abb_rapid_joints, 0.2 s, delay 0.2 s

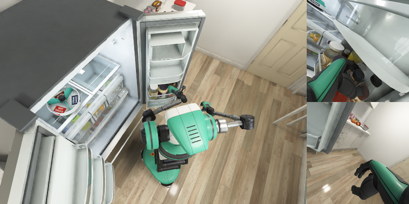R joints 38 99 -85 125 -8 -34 105, 349 -405 136, 18 -3 -98, 97 -17 18, 29, tips 15 25 124, 23 69 125, 7 69 126, -10 40 66, -22 39 60. L joints 49 -3 -66 98 -35 -108 147, 514 -78 421, 91 -29 -30, -30 -95 0, 43, tips 15 -17 125, 24 -75 125, 6 -76 125, -10 -40 66, -21 -39 60. Torso joints 399. Base. Camera -318 283 1615, 47 -11 -87, -16 -99 4
T_ROB_R: MoveAbsJ [38.3,98.8,-85.3,125.0,-8.0,-33.9,104.9], vmax, fine, tool0;
T_ROB_R: g_MoveTo 29.4;
T_ROB_R: Set_thumb [15.1,24.7,124.2];
T_ROB_R: Set_index [23.3,68.9,125.4];
T_ROB_R: Set_middle [6.5,69.3,125.5];
T_ROB_R: Set_ring [-9.7,40.0,65.7];
T_ROB_R: Set_little [-21.7,39.0,59.6];
T_ROB_L: MoveAbsJ [49.2,-3.2,-66.0,98.4,-34.9,-107.7,146.6], vmax, fine, tool0;
T_ROB_L: g_MoveTo 43.3;
T_ROB_L: Set_thumb [15.2,-17.5,124.7];
T_ROB_L: Set_index [23.7,-75.4,125.1];
T_ROB_L: Set_middle [5.9,-76.1,125.3];
T_ROB_L: Set_ring [-10.0,-39.9,66.2];
T_ROB_L: Set_little [-21.3,-39.1,59.7];
Set_torso [399.0];
Set_base [0.0,0.0,0.0];

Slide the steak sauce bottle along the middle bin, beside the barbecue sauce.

T_ROB_R: MoveAbsJ [38.3,98.9,-85.3,125.1,-8.0,-33.9,104.9], vmax, fine, tool0;
T_ROB_L: MoveAbsJ [49.2,-3.2,-65.9,98.5,-34.9,-107.7,146.4], vmax, fine, tool0;
T_ROB_L: g_MoveTo 34.5;
T_ROB_L: Set_thumb [15.2,-23.5,124.8];
T_ROB_L: Set_index [23.6,-71.8,125.1];
T_ROB_L: Set_middle [5.9,-71.1,125.3];
T_ROB_L: Set_ring [-10.0,-40.7,65.5];
T_ROB_L: Set_little [-20.7,-38.8,59.8];
Set_base [0.0,-0.1,0.0];
